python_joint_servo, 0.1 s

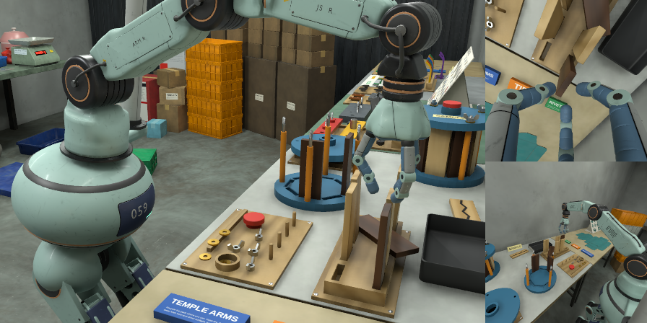R joints 11 48 45 2 79 -12, 636 -128 208, -2 0 -100, 100 0 -2, 33, tips 0 -25 147, 21 12 146, -21 12 146. Torso joints 271. Base. Camera 698 -905 516, -36 87 -33, 92 38 0
arm.servo_j([0.199, 0.845, 0.786, 0.029, 1.387, -0.205])
arm.gripper.move(0.033)
arm.move_thumb(0.000, -0.025, 0.147)
arm.move_index(0.021, 0.012, 0.146)
arm.move_middle(-0.021, 0.012, 0.146)
torso.move(0.271)
base.move(0.000, 0.000, 0.000)

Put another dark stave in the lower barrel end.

arm.servo_j([0.197, 0.844, 0.814, 0.026, 1.355, -0.202])
arm.gripper.move(0.032)
arm.move_thumb(0.000, -0.024, 0.146)
arm.move_index(0.020, 0.012, 0.146)
